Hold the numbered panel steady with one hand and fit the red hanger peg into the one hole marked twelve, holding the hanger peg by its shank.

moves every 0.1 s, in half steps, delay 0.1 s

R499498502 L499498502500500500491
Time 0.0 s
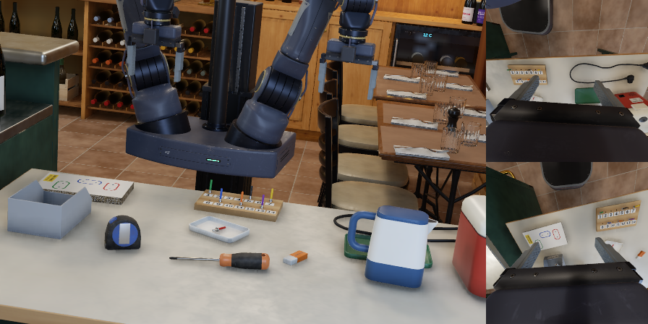C517 R454599740500600500596500473110e423537812 L572599735500600500596500473110e563534812

L491502496499494502500
L478508486496484502482
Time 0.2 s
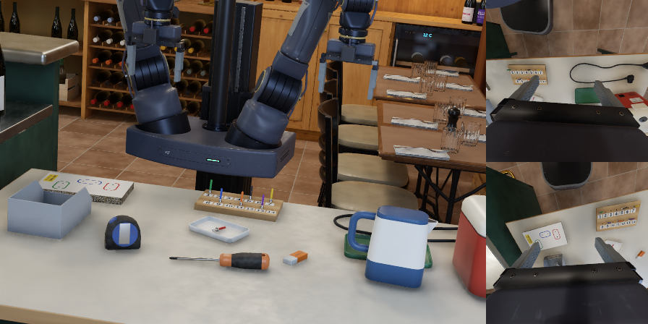C517 R454599740500600500596500473110e423537812 L572599734500600500596500473110e563534812

L460518470494468505500
L445526456491454508474
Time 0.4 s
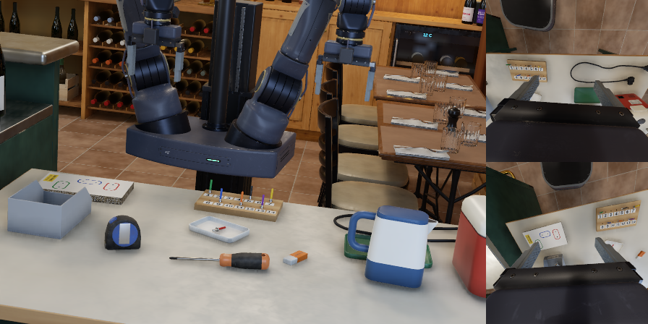C517 R454599740500600500596500473110e423538812 L569600732499600498598501480110e563534811

L431534446492444511500
L428536443490440513477
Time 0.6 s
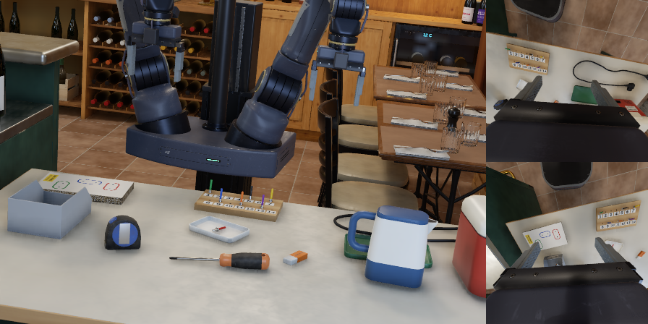C517 R454599740500600500596500473110e423538812 L562603727496600495600504499090e564535808

L428536443491438516500
L429536444492438517492
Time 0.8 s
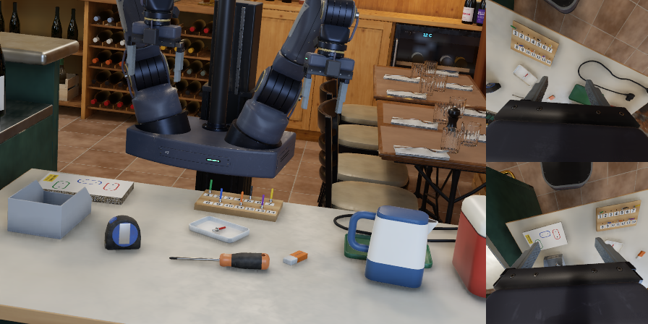C517 R454599740500600500596500473110e423538812 L555608720493599491597509521075e563535804

L429538444493438520500
L431538446493438520491
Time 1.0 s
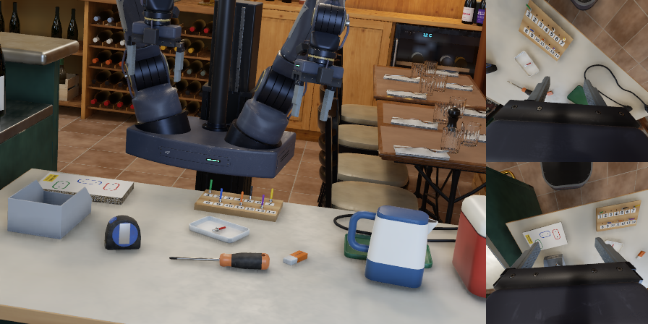C517 R454599740500600500596500473110e423537812 L547612714489599487589515542067e563536799

L434538448494438521500
R499500504 L436538449495438524491
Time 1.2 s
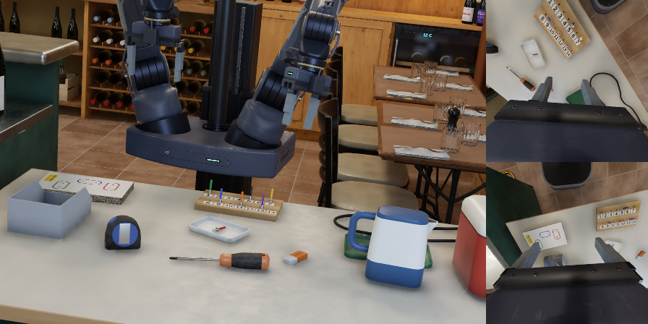C517 R454599740500600500596500473110e423537812 L540616708486597482576522561058e562537795

L440538450496440525500
L442540451498440526491
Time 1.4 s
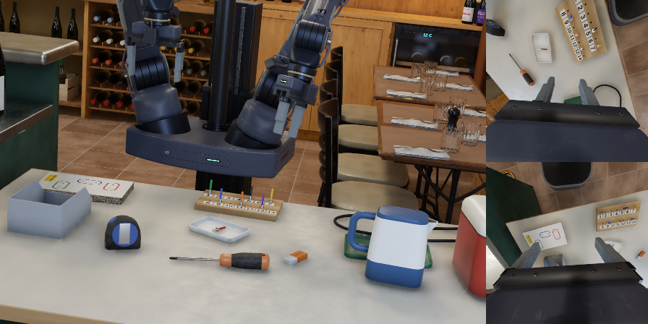C517 R454599740500600500596500473110e423537812 L534620703482596477558529576049e561538790

L444540455500440527500
L445542456501440528491
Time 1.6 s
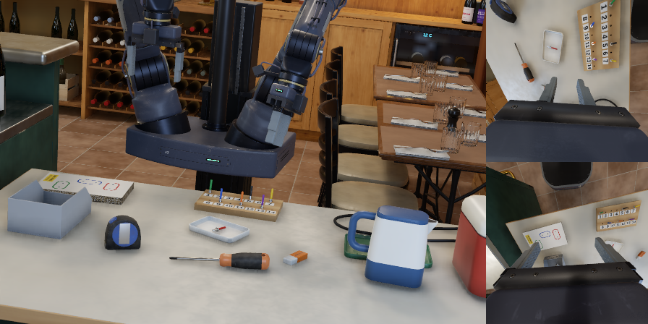C517 R454599740500600500596500473110e423537812 L527625697479594473538534586040e559539785

L448542459503442530500
L452542461502444531492
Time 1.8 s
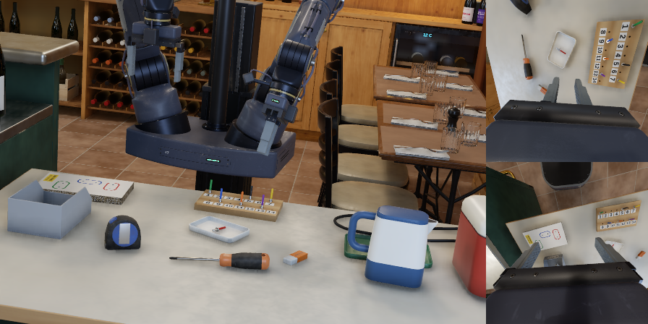C517 R454599740500600500596500473110e423537812 L522630692476592469514535593030e556541780

L455544464502444531500
L456546465505444534500
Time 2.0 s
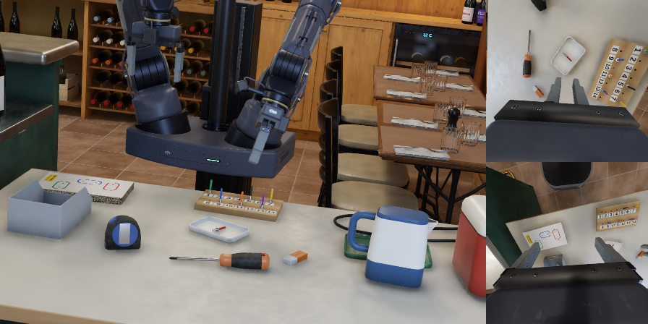C517 R454599740500600500596500473110e423537812 L517634688472589464491535593022e554542775

L459548464506444535500
L464550468505446536500
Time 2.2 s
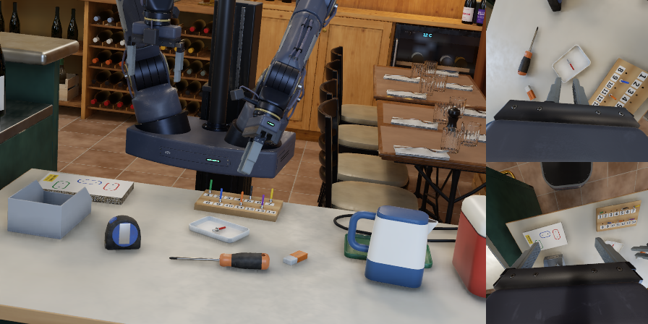C517 R454599740500600500596500473110e423537812 L512640684469587461468530590022e551545771

L466554472507448538500
L471556476508450539500
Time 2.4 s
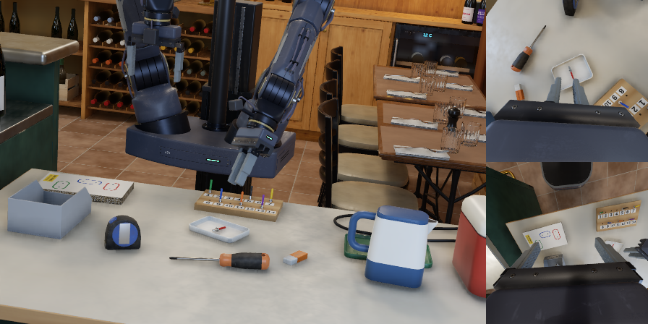C517 R454599740500600500596500473110e423537812 L508645681466583456447522582022e549547766

L476558482509454534500
L482560487507462530500
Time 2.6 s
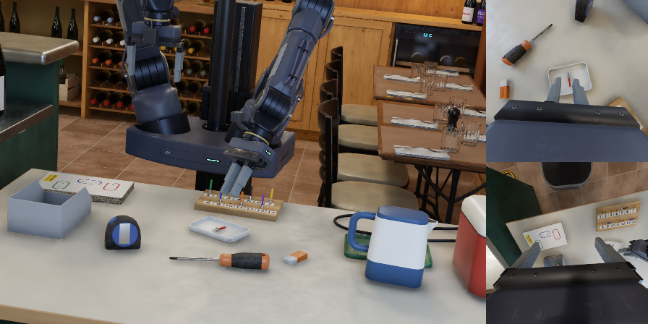C517 R454599740500600500596500473110e423537812 L505652678463580453431510572022e549551761

L488550493503476520500
L497538498501490508500
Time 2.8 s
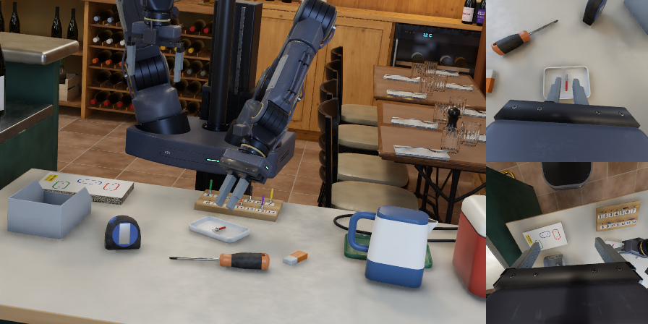C517 R454599740500600500596500473110e423537812 L503658677461577450422501562022e550556757

L497520500
hold
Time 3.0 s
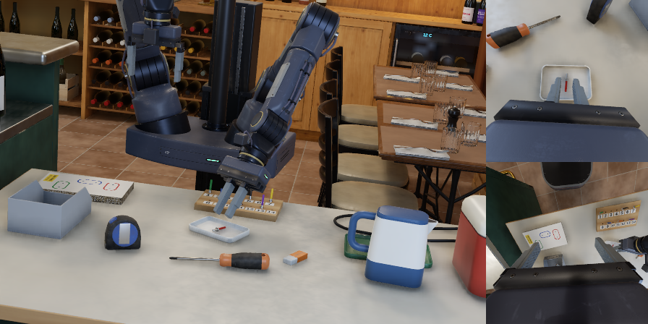C517 R454599740500600500596500473110e423537812 L503662676461577449420499561022e552559754

hold
hold
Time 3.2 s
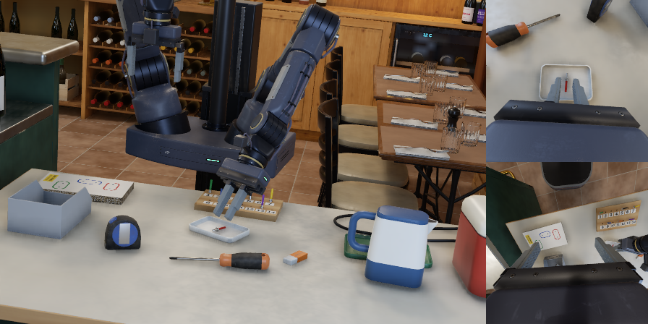C517 R454599740500600500596500473110e423537812 L503662676461577449421500561022e552560753

hold
hold
L499496504
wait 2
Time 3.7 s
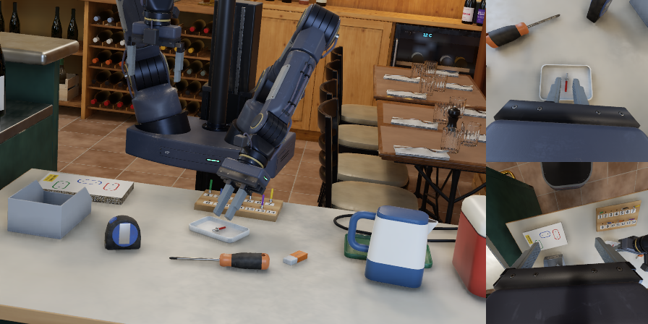C517 R454599740500600500596500473110e423537812 L503662676461577449421500561022e552560754

hold
L499506502
L500514503
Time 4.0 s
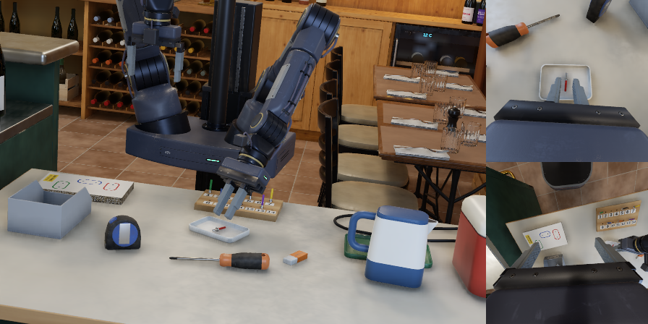C517 R454599740500600500596500473110e423537812 L503662677461577449421500561022e552560754

L502520501500498500500
L502522501
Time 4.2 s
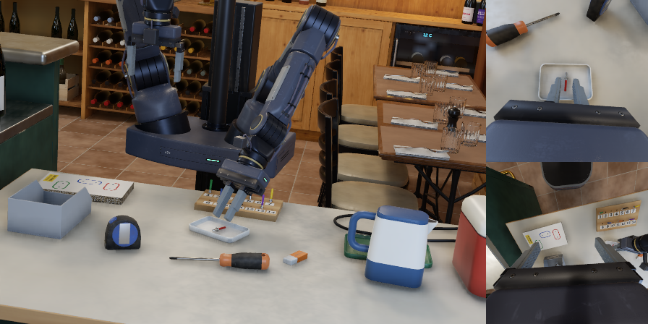C517 R454599740500600500596500473110e423537812 L503664677461577449421500561022e553561753

L499518502
L499512502
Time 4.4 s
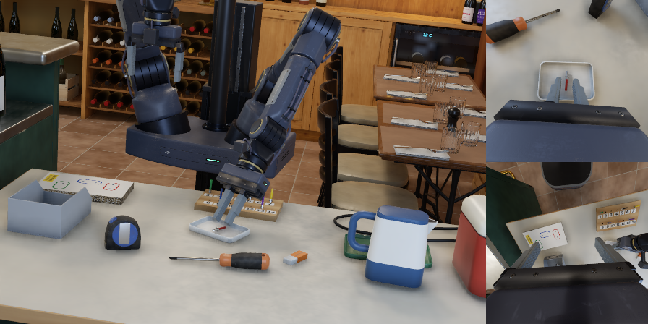C517 R454599740500600500596500473110e423537812 L503666677461577449420500560022e553563752

L499506502
L500504503
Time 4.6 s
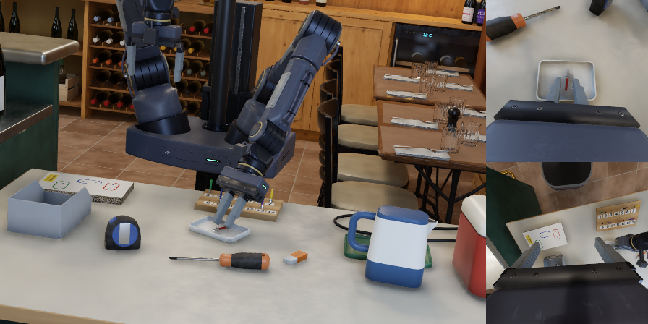C517 R454599740500600500596500473110e423537812 L503668676461577449420500560022e553564751

hold
hold
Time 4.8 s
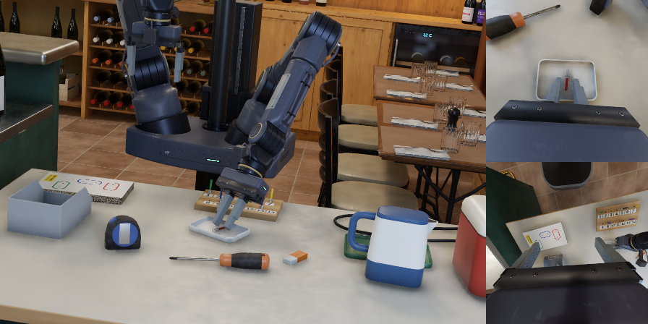C517 R454599740500600500596500473110e423537812 L503668676461577449420500560022e554564751

hold
L499498502500500500478
hold
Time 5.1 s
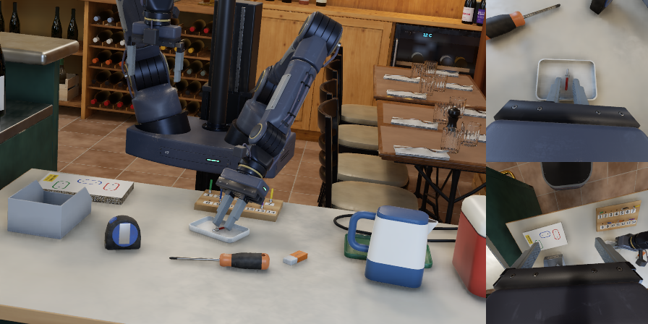C517 R454599740500600500596500473110e423537812 L503668677461577449420500560022e554565750

hold
hold
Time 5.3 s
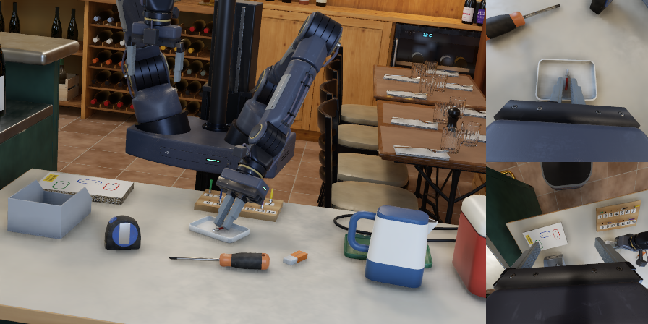C517 R454599740500600500596500473110e423537812 L503668676461577449420500560007e554565750

hold
hold
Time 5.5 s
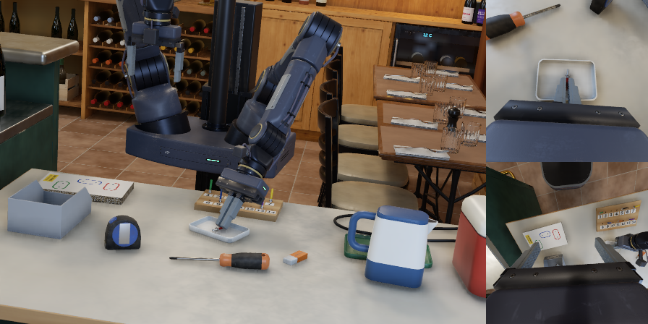C517 R454599740500600500596500473110e423537812 L503668676461577449420500560004e554565750

L500494503
L500484503
L499470502
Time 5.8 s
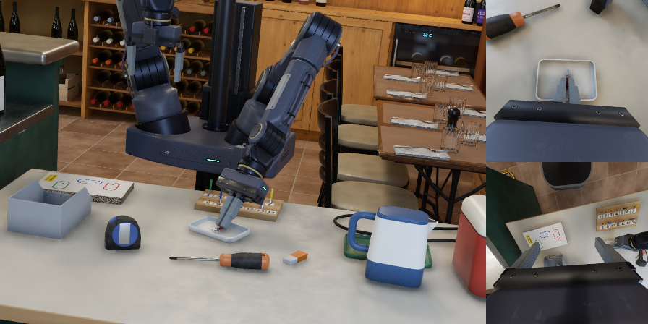C517 R454599740500600500596500473110e423537812 L503668676461577449420500560004e554564751

L499456502
L499454502
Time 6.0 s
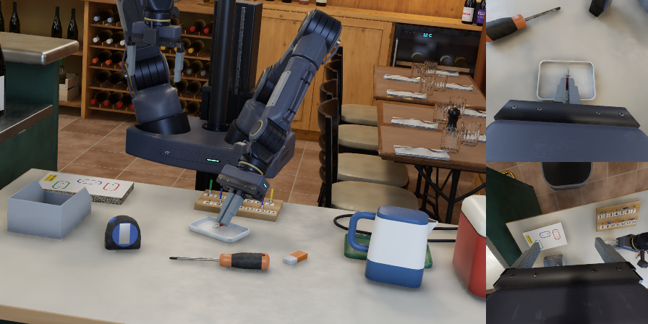C517 R454599740500600500596500473110e423537812 L503666677461577449420499560004e553562752

L500460503
L499472502
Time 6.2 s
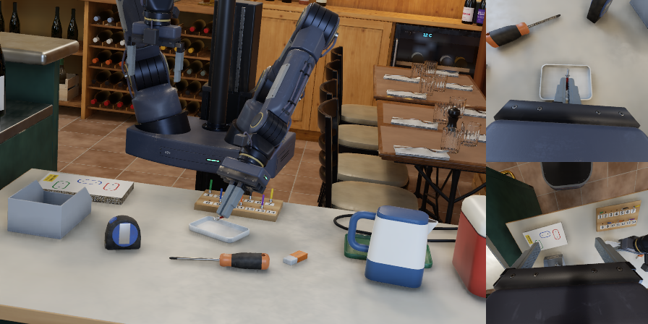C517 R454599740500600500596500473110e423537812 L503661677461577449420500560004e552559754

hold
L500496500
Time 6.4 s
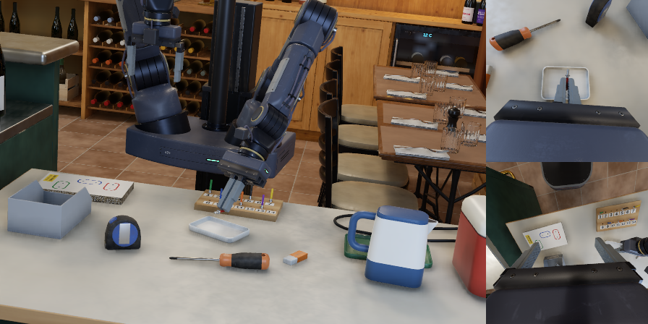C517 R454599740500600500596500473110e423537812 L503658677461577449420500560004e550557756

hold
L500498503
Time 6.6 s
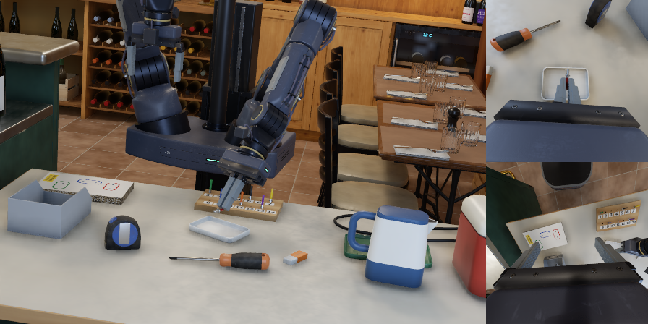C517 R454599740500600500596500473110e423537812 L503657676461577449420500560004e550557756

R508504499498500499473 L499496504503498500500
R524514495495500496500 L500492503512496501500e483496500
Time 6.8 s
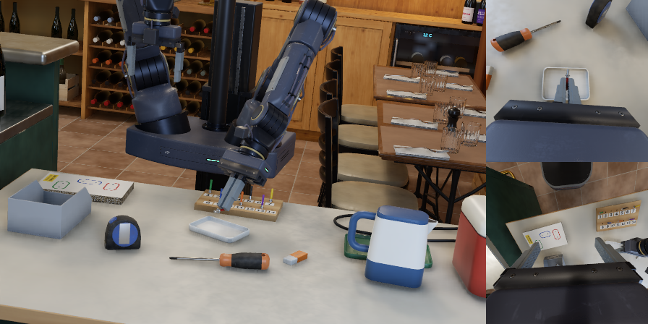C517 R454599740500600500596500473110e423537812 L503657676461577449420500560004e550557756

R548530489493500492460 L502488501525492504500e467492500
R573546482490500490460 L506484502538488503500
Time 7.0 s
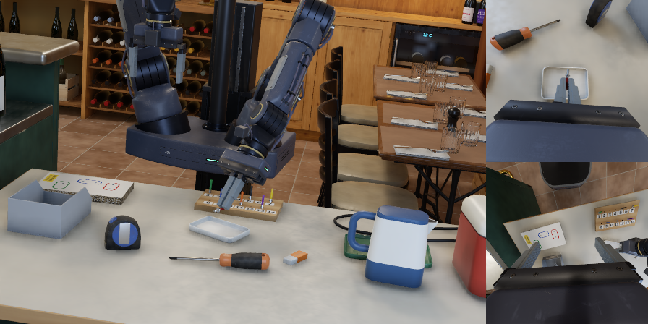C517 R456601739501600499596499473110e424537811 L503657677461578451419497559004e549556757

R588562476487500488460 L509476502545486504500
R593568472484500485460 L516474502550482503500
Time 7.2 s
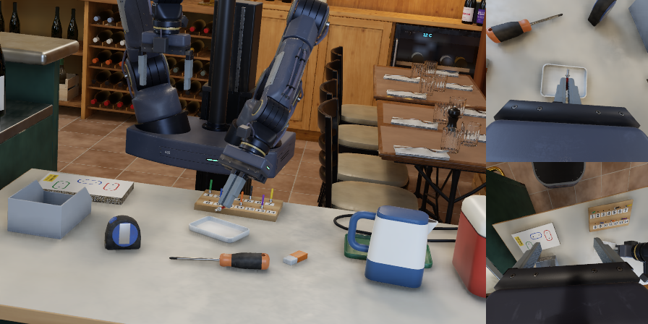C517 R464605737504600496596495473098e425538809 L503655677462584460417488555004e544555757

R595572474484500485460 L524474505553482500500
R595578474484500485460 L526472512552480497500
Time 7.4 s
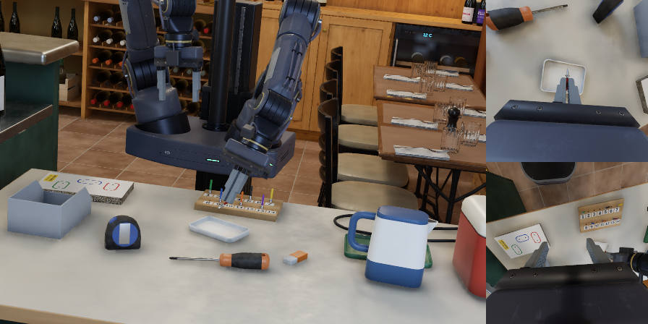C517 R473613734509599490596488473069e428539806 L505653676463589473414478546004e539556756

R590582473482500484460 L528472519551480496500
R583584472483500482460 L531476526552480494500
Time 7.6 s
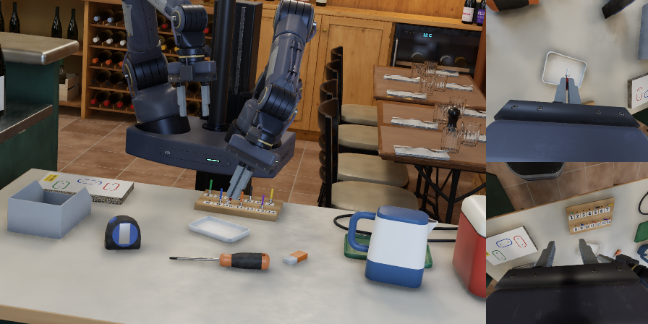C517 R484621731514598485595482474040e432541802 L508650677465593489411471535004e536558753

R576588475485500484500 L534480535550480493500
R571594476484500485500 L532484544550480490500
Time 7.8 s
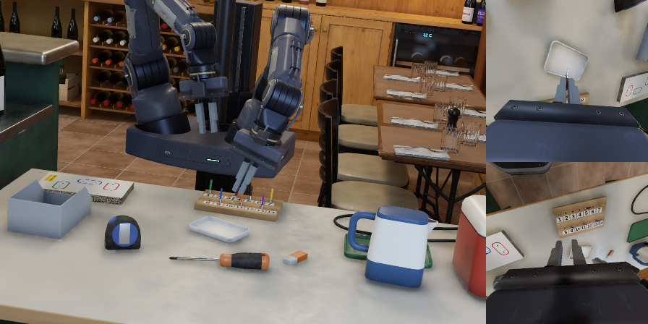C517 R493630728520596479594475475011e436544797 L511647679468595504408468522004e535562750

R561596478485500486500 L531490556551482488500e469540474
R550596480487500488500 L530498567552482487500e435544476
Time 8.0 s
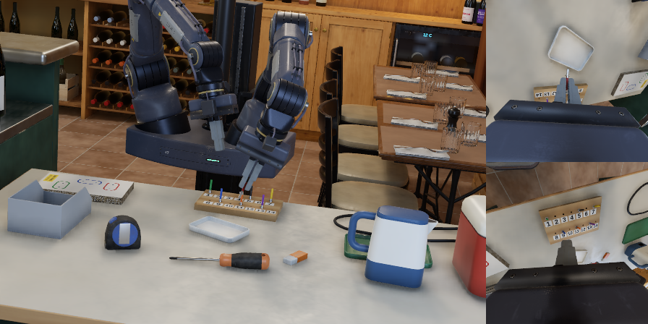C517 R500640725525593474592469477000e441547792 L515645684470594518406468509004e534565748

R535588484492500491500 L523504580551482486500e416542485
R524578488 L518512593550482483500e417542490
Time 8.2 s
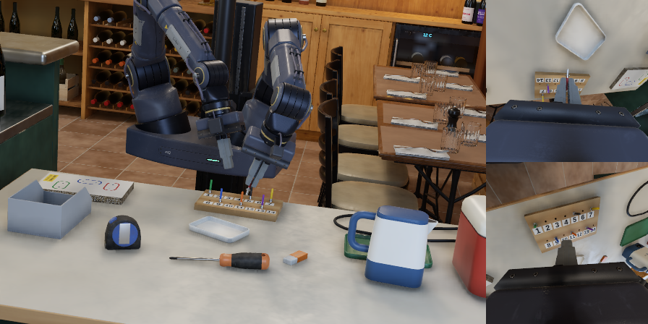C517 R506650723529591471591464478000e446552787 L519645690472590534404472497004e528569745

R514558491 L512522594545486484500e432536497
R507538498 L504530581532490487500e450526500
